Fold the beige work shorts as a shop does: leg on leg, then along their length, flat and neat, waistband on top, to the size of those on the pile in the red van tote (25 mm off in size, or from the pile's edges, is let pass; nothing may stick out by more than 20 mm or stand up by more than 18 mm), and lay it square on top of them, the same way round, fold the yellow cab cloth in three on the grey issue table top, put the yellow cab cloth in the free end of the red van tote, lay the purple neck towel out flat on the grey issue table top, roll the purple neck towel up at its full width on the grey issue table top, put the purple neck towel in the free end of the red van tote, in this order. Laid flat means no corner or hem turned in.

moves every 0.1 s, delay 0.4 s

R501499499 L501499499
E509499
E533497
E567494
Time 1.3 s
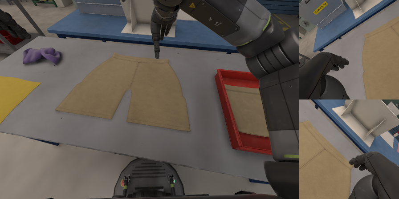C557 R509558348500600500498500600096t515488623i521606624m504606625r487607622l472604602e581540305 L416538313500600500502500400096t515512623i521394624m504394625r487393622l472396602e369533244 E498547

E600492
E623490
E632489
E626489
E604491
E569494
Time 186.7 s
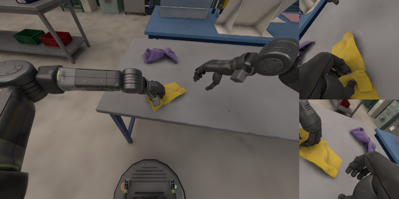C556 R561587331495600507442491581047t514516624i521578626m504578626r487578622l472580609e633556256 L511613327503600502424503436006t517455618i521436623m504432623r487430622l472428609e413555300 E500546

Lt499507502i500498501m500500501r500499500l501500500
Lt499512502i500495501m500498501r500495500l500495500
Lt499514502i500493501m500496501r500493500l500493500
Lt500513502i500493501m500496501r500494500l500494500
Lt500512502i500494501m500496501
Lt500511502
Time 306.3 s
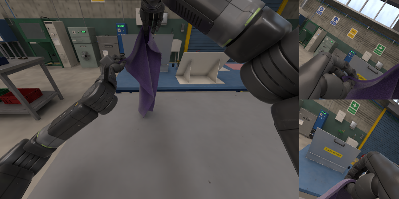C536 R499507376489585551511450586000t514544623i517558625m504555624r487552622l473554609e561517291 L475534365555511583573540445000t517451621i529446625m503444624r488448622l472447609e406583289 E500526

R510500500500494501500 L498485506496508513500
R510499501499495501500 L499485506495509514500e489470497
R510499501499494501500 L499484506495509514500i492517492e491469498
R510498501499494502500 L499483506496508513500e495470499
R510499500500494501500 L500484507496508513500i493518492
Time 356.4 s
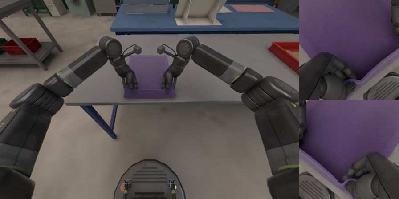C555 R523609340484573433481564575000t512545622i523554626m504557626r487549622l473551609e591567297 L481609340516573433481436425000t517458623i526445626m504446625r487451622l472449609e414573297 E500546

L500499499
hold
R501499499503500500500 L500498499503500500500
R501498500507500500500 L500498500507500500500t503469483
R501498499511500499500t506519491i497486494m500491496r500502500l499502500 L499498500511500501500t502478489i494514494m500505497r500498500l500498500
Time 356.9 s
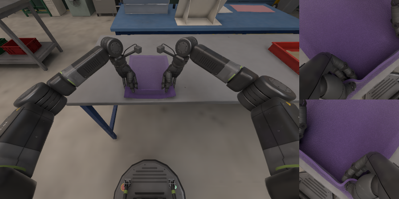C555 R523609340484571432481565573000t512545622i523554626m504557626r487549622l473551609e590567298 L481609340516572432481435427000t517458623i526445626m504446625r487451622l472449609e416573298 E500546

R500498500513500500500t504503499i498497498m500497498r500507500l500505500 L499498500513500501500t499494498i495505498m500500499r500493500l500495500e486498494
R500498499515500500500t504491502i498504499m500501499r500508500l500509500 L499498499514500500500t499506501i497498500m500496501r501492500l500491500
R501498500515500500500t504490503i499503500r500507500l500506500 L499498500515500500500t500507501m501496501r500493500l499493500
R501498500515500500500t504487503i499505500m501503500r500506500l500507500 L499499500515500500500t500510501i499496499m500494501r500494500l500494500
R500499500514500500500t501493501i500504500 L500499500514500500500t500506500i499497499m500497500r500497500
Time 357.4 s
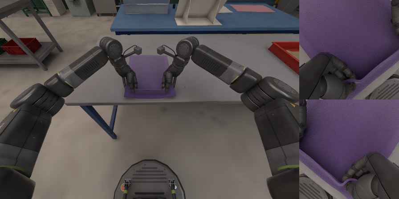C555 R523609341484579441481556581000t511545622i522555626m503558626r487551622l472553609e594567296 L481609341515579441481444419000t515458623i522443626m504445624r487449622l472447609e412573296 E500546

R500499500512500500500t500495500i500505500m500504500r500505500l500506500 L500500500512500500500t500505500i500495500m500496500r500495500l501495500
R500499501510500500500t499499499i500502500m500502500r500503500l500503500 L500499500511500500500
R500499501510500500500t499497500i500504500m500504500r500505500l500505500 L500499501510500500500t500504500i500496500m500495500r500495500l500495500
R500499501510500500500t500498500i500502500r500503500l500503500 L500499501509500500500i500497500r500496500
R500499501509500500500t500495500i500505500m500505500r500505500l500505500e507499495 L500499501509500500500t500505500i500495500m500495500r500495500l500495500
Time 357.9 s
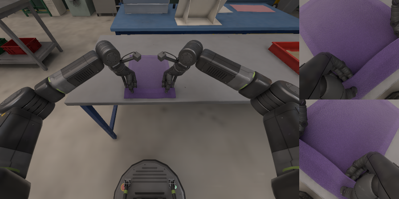C555 R524610342484591462482536592015t516531625i521562625m504561625r487561622l472563609e600568293 L480610342515591461481464409014t515468624i521439625m504439625r488439622l472437609e406574293 E500546

R500500501509500500500t500497500i500502500m500502500r500502500l500502500 L500499500509500500500t500503500i500497500m500497500l500497500
R500499501509500500500t500495500i500505500m500505500r500505500l500505500 L500499501510500500500t500505500i500495500m500496500r500495500l500495500
R500500500510500500500t500498500i500502500m500502500r500502500l500502500 L500499500510500500500i500497500r500497500l500497500
R500499500510500500500t500495500i500505500m500505500r500505500l500505500 L500499500510500500500t500505500i500495500m500496500r500496500l500496500
R500499499511500500500t500498500i500502500m500502500r500502500l500502500 L500499499511500500500i500497500
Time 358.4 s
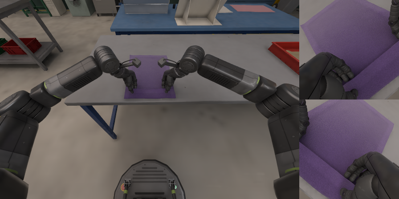C555 R524610344485596476482521596025t515527624i521567625m504567625r487567622l472569609e603568291 L480610344515596476481479404026t515474624i521433625m504432625r487432622l472430609e402575290 E500546

R500497499513500500500t500495500i500505500m500505500r500505500l500505500 L500498499513500500500t501504500i500496500m500496500r500496500l500496500
R500497498514500500500t500497500i500502500m500502500r500502500l500502500 L500497499514500500500m500497500
R500497498512500500500t500496500i500503500m500503500r500503500l500503500 L500497498512500500500
R500498498509500500500 L500498498508500500500m500499500r500499500l500499500
L500498499505500500500
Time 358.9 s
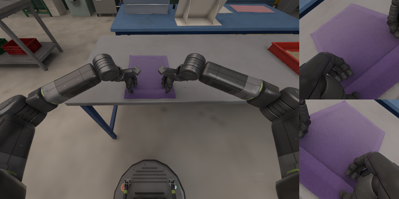C555 R524610345485599494482503598035t515522624i521572625m504572625r487573622l472575609e606570288 L480610345515599494481497402038t515479624i521427625m504427625r487427622l472425610e399577287 E500546

hold
hold
Lt500501500i500499500m500499500l500499500
R500499498499500500500t500499500i500502500m500502500r500502500l500502500 L500499498498500500500t500502500i500498500m500498500r500498500l500498500
R500499497497500500500t500498500 L500499497497500500500t500503500i500497500m500497500r500497500l500497500
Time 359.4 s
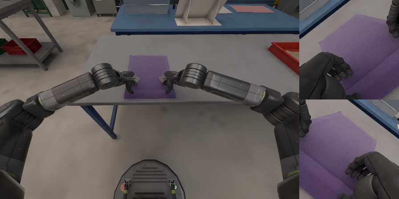C555 R524610345485599506482491598041t515518624i521575625m504575625r487575622l472577609e608572286 L480610345515599507481510402041t515481624i521425625m504425625r487424622l472423610e397579285 E500546

R500498496496500500500t500496500i500504500m500504500r500504500l500504500 L500498495495500500500t500504500i500496500m500496500r500496500l500496500
R500498494494500500500t501498500i500502500m500502500r500502500l500502500 L500498494494500500500i500498500m500498500
R500499493495500500500t501495500i500505500m500505500r500505500l500505500 L500499493495500500500t500505500i500496500m500496500r500496500l500496500
R500499493496500500500t500498500i500502500m500502500r500502500l500502500 L500500493496500500500t500503500i500498500m500498500r500498500l501498500
R500500492t500494500i500506500m500506500r500506500l501505500 L500500492499500500500t500505500i500494500m500495500r500495500l501496500
R500501492501500500500t500498500i500502500m500502500r500502500l501501500 L500501492501500500500t500502500i500498500m500498500r500498500l500499500
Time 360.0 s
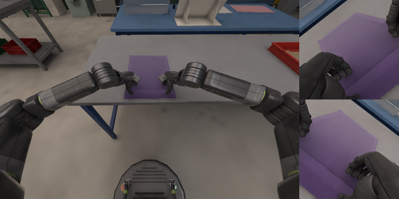C555 R524610344485599502481495598047t514516624i521578625m504578625r487579622l472581609e608571286 L480610344515599502481505402048t515484624i521421625m504421625r487421622l472419610e398578286 E500546

R500504492504500500500t500494500i500506500m500506500r500506500l501504500 L500504492503500500500t500505500i500495500m500495500r500494500l500495499
R500505492505500500500t500498500i500502500m500502500r500502500l500502500 L500506492505500500500t500502500i500499500m500498500r500498500l500498500e495502495
R500506493505500500500t500498500e504503495 L500506493506500500500i500498500
R500505494505500500500t500502500i500497500m500497500r500497500l500498500e504503496 L500505494506500500500t500498500i500503500m500503500r500503500l500504500
R500503495505500500500t500505500i500498500m500499500l500497500e503502496 L500503495504501500500t500493500m500501500
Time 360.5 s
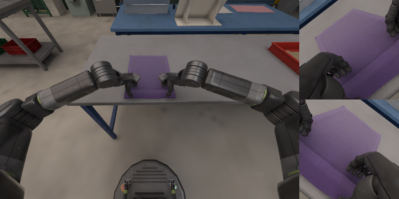C555 R524610341485599499482498598058t515511624i521583626m504583625r487584622l473586609e609572285 L480610341515599499481502402058t515490624i521416625m504417625r487416622l472414610e397579285 E500546

R500502495t501513499i500495500m500497500r500495500l500495500 L500501495503500500500t500497500i500502500m500502500l500499499
R500499496502500500500t500503500m500496500l500497500 L500498496502500500500t500495500i500502500m500502500r500506500l500503500
R500500495t500507499i500494499r500494500l500495500 L500500495t501487499i500508500m500505499r500507500l500506500
R500499496502500500500t501520496i500487498m500492498r500494500l500494500 L500499496501500500500t500497500i500505500m500505500r500504500l500505500
R500499496t503533491i499481497m500489498r500494500 L500499496502500500500t500498500i500502500m500502500r500504500l500505500
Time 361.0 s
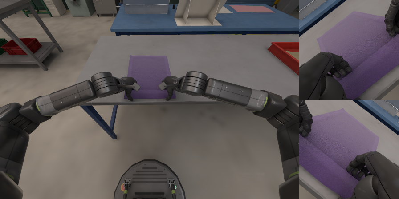C555 R524613339485599507482490598057t515512624i521584626m504584625r487584622l473585610e610573284 L480613339515599507481510402057t515488624i521417625m504416626r487416622l473415609e395580282 E500546

R500499496502500500500t503531490i499482497m500488498r500494500l500494500 L500499495t501486498i500508499m500506500r500505500l500505500
R500499495t501517494i500488498m500490499r500492500l500492500 L500499495502500500500t502471492i499516497m500509498
R500499495502500500500t499503500i500493499m500493499r500491500l500491500 L500499496t503466488i499519495m500511497r500504500l500504500
R500499495t499498502i500495499m500496500r500493500l500493500 L500499496502500500500t502475490i500516496m500511497r500506500l500506500
Rt498494503i500498500m500499501r500498500l500498500 L500499496t500492498i500508499m500507499r500507500l500507500
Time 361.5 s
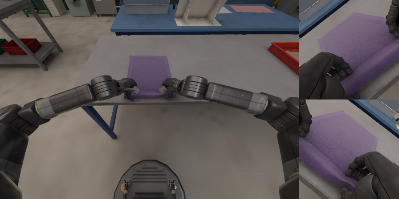C555 R524613337485598509481488598013t517541619i520565623m504573624r487575622l473577610e611574283 L480613337515598510481512403044t515481624i521422625m504421625r487423622l472421609e394581282 E500546

R500499497501500500500t498486505i500503501m500503502r500503500l500503500 Lt499500502i500505500m500504501r500507500l500507500
Rt498482505i500507502m500505502r500505500l500505500 L500500498t499504503i500504500r500505500l500505500
Rt499484503 Lt499506503i500502500r500504500l500504500
Rt499491501m500504500 Lt498506503m500502500r500504500l500504500
Rt500497500 Lt498506502i500500501
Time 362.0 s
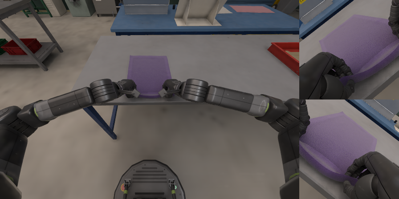C555 R524613336485598512482486597008t517541620i521563624m504566624r487566622l473567610e612574282 L480613336515598512481515403005t517454618i521437624m504433624r487433622l472431609e393581281 E500546

Rm500502500 Lt498505502i500499501
L500499499t499504501r500502500l500501500
Lm500501501l500501500
Li500499500
Lt500501500l500501500
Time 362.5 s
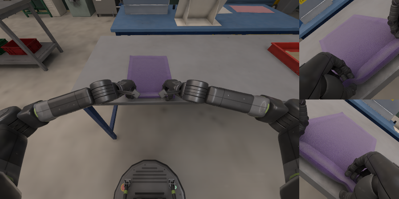C555 R524613336485598512482485597032t515524624i521569626m504571625r487570622l472572610e612575282 L480613335515598512481515403012t516463623i521438625m504435624r487439622l472437609e393581281 E500546

R500499499501500500500t500501500m500499501r500499500 L500499499501500500500t500501501
R500498500503500500500t500504499i500497499m500499500r500494500l500495500 L500498499504500500500t500503501i500498501m500499500r500498500l500498500
R500498500507500500500t500502500i500497500m500498500r500497500l500498500 L500498499507500500500t500505501i500497501m500498500r500495500l500494500
R500497499511500500500i500498500m500499500r500496500l500495499 L500496500511500500500t500505500i500497500r500493499l500493500
R500496498514500500500t500505499i500497499m500498499r500497500 L500496499513500500500t500501500i500501500m500501500r500497499l500497500
R500496498511500500500t500503500i500497500m500495500r500499500l500498500 L500497499511500500500
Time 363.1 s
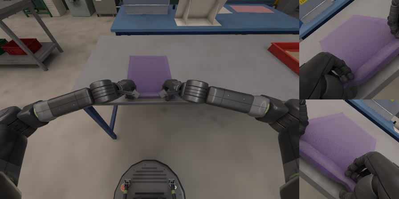C555 R524613336485598514482484597030t515525624i521569625m504570625r487568622l472571610e612575282 L480613335515598514481517403017t515468624i521437625m504435625r487440622l472438609e393582280 E500546

R500497499506500500500t500503500i500496500r500497500l500497500 L500498498507500500500t500496500i500503500m500503500r500504500l500504500
R500499499503500500500t500502501m500496501 Lm500501500r500506500l500506500
Rt500503500i500496500m500495500r500495500l500495500 L500499499502500500500t500492498i500504499m500502499r500506500l501506500
R500499498502499500500t500504500i500496500m500495500l500497500 L500498499502500500500t500496500i500504500m500505500r500503500l501503500
R500498498502500500500t500504500i500496500m500495500r500496499l500497500 L500499498502500500500t500498500i500501500m500501500r500503500l500502500
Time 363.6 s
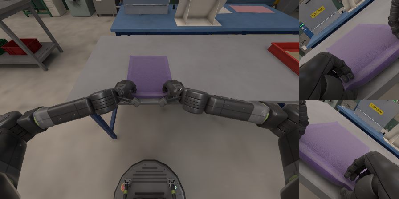C555 R524612336485594529482468593021t515529624i521564625m504565625r487564622l472566609e613578280 L480612336515594530481532407019t515470624i521436625m504436625r487436621l472434609e392585278 E500546

R500499498502500500500t500504500i500497500m500496500 L500499497502500500500t500495499i500503499m500501500l500502500
R500500498t500502500i501500500m500499500l500498500 Lt500499500i500503500m500503500r500501500l500501500
R500499498501500500500t500504499i500498499m500498499r500495500l500494500 Lt500498500i500501500m500502500r500503500l500503500
Rt500502500i500499500m500499500r501500500l501500500 Lt500495498i500503499m500502499
R500499499t500502500m500499500r500496500l501496500 Lt501490497i500505498m500503499r500503500l500503500
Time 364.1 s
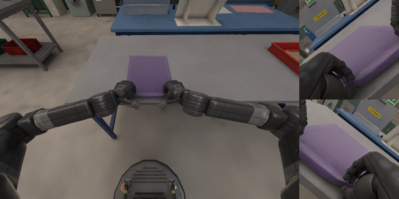C555 R524612336485593532481465592009t515534624i521558625m504558626r487558621l472560609e613579279 L480612336515593533481535408010t515464624i521440625m504439625r487442621l472440609e392585277 E500546

Rt500506498i500497499m500498499r500497500 Ll500502500
Rt501510497i500494498m500496499r500496500l500496500
hold
Li500505499r500501500
Rt501509497r500499500l500499500
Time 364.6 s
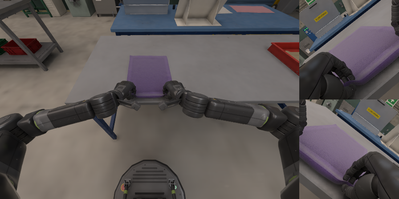C555 R524612336485593533481464592004t515537624i521557625m504557625r487554621l473556609e613579279 L480612335515593533481535408004t515461623i521443625m504441625r487446621l472444609e392586277 E500546

Ri499495499 Ll500501500
Lt501492497m501503499
Ri500494498r500499500
Rt501510497m500496499l500499500
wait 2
Rr500499500
Ri499494498
hold
R500498500497500500500 L500498500498500500500
R500498501494500500500 L500498501494500500500
R500496503491500500500 L500496502491500500500
R500496503489500500500 L500496503488500500500
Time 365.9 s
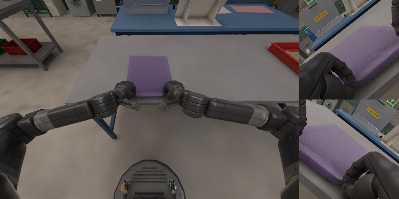C555 R524612336485593533481464592002t515538624i521555625m504555626r487550622l472552609e613579279 L480612336515593533481535408004t516461623i521443625m504442625r487447621l472445609e392586277 E500546

R501496504487500500500e497485510 L499496504487500500500
R500496504486500500500 L499496504486500500500
R500496504486500500500l500499500 L499496504487500500500e504488511
R500496504487500500500t501511496 L500496504487500500500
R501497503487500500500 L500497504487500500500
